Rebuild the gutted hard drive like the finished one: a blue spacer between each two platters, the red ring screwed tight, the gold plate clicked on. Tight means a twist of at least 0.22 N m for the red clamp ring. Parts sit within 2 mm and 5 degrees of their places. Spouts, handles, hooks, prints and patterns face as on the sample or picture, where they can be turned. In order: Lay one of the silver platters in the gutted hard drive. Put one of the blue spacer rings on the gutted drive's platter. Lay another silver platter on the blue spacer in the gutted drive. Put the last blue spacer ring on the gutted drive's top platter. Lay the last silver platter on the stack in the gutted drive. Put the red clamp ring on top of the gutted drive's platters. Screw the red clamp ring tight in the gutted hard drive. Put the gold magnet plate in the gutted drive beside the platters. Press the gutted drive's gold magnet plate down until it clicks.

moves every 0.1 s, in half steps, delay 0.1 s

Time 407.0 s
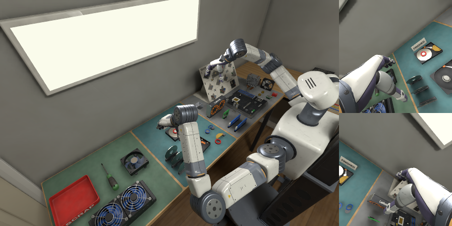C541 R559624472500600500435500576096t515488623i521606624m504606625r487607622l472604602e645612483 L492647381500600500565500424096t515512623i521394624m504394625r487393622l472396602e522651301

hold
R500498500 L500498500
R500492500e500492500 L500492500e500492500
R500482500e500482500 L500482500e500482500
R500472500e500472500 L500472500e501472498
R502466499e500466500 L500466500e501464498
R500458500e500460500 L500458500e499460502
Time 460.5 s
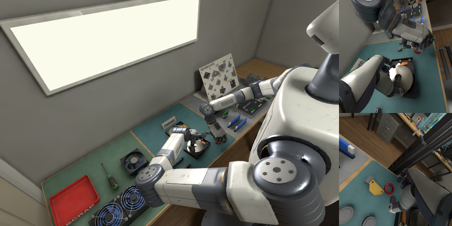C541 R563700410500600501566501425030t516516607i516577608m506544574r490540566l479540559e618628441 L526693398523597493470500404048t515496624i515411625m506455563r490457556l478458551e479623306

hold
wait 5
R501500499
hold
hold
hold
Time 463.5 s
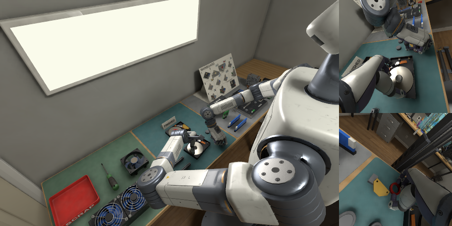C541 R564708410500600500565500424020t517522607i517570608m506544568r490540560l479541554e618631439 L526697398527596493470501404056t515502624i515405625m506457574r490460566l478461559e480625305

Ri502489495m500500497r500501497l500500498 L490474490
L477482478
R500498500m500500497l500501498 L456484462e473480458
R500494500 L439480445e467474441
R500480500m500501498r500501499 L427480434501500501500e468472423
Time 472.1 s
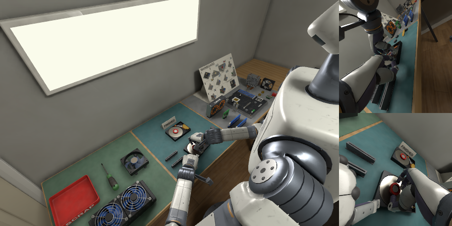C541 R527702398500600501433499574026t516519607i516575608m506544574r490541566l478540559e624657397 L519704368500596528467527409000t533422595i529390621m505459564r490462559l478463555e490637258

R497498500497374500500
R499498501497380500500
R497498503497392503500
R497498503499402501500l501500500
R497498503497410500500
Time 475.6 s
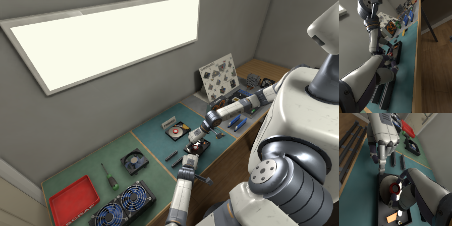C541 R526702398500600500403500477020t516523606i517570607m506545562r490541557l478541551e625638431 L518704368500596528467527409000t533422595i529390621m505459564r490462559l478463555e490637258

R499504499501626501500
R500504500501632501500 Li500509502
R499504499501632499500
R500506497500630497500e426544369
R499504499501630499500e403522428
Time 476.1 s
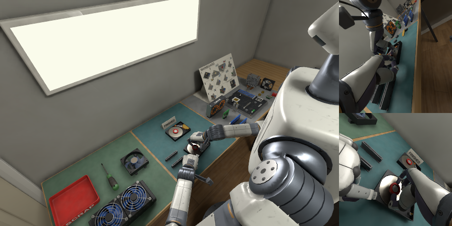C541 R527702398500600500432500573020t516523606i517570608m506545562r490543556l478541551e626659392 L519704368500596528467527409000t533422595i528390621m505459564r490462559l478463555e490637258

R497504500503630500500e392512434 Li501510503
R499502499501604499500t501505498i501494498
R499500499501556499500t501500500i500500501
Rt500498500i500502500 Li500511503
R499500501t499495501i500504500
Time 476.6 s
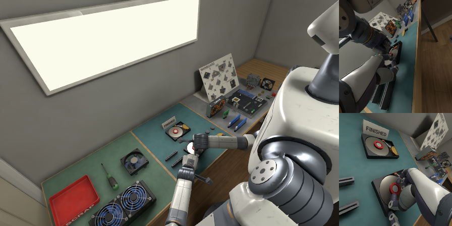C541 R527702398500600500515500599020t516523606i517570608m506545562r490543556l478541551e606662375 L518704368500596528468527409000t533422595i529390621m505459564r490462559l478463555e490637258

Rt498496500 Li499511504
Rt499498500i499503500m500500501r500500501l500500501 Li499509504
Rt501500500m500499505r500500503
R499500501500492500500t501500500m500499506r500499503l501498505
R499500501500452500500m500500506r500498507l500499503
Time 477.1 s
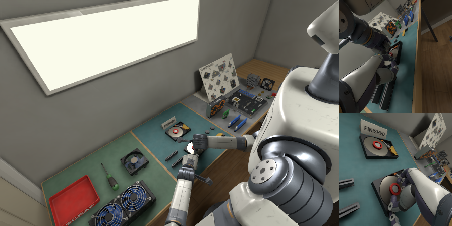C541 R527702398500600501516499599026t515519607i517574608m506545564r490543557l478541552e606662374 L518704368500596528468527409000t533422595i529390622m505459564r490462559l478463555e490637258

R500502503500406500500m500500506r500499504l501497504e579492591 Li500509503
R500502503500380500500m500500505r499500504l501498503
R500500503499372501500m500499504r500500502 Li500508502
R499500501499372501500r500500502e569442651
R497500500499372501500r500500502l500500501 Li500508502
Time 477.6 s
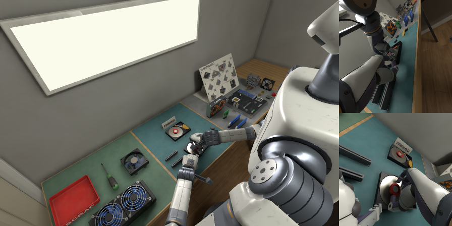C541 R526703398500600501444499583026t516518607i516574608m506544573r490541563l479538557e622658396 L519704368500596528467527409000t533422595i529390622m505459564r490462559l478463555e490637258

R499500501499372499500m500500501r500500502
R497498500497374500500r500499501l500501501 Li500509503
R499498501497386500500r500499501l500501501
R499498501499398501500
R497498503499408501500
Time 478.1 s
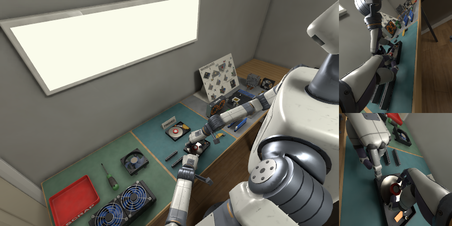C541 R526703398501600501401501489026t516518607i516574608m506543574r490540566l479539559e625637431 L518704368500596528467527409000t533422595i529390621m505459564r490462559l478463555e490637258

R497498503497414500500e427422569
R497498506497418500500
R496500504499418499500
R497500500499412499500
R497498497497402500500 Li499509503
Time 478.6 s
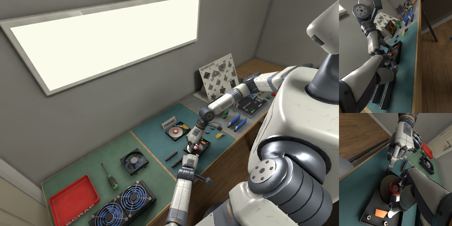C541 R526703398500600501435501424026t516518607i516574608m506543574r490540566l479539559e608621446 L518704368500596528467527409000t533422595i529390621m505459564r490462559l478463555e490637258

R497498497497390500500
R497500497500382500500
R499500499500376500500
R499500499501374499500t500501500i500498500e389494464
R499500499501372499500t501505500i501495500
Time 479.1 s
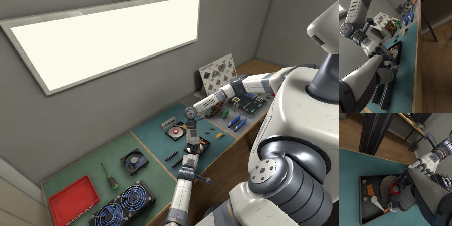C541 R526702398499600500525500403026t516518607i516575608m506543574r490540566l479539559e587622442 L518704368500596528467527409000t533422595i529390621m505459564r490462559l478463555e490637258

R500500500501372499500i501495500
R500502500501404499500i501495500e430486467
R499502501503450500500t500500499i500500499
Rt499501499i500496498m500500499r500500499
Rm500500497r500500498l500501498
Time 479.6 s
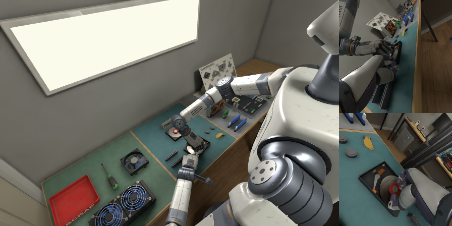C541 R526702397500600499591500458020t517522607i517571608m506543574r490540566l479539559e567619434 L518704368500596528467527409000t533422595i529390621m505459564r490462559l478463555e490637258

R499504501500532500500t500502500i501495499r500500497
R497504503500580500500i501495499m500500497l501500498
R497504503500616500500m500500498r500501498l501500498 Li500509503
R499504504500626500500r500501498e597512540
R499504504499628501500m500500499
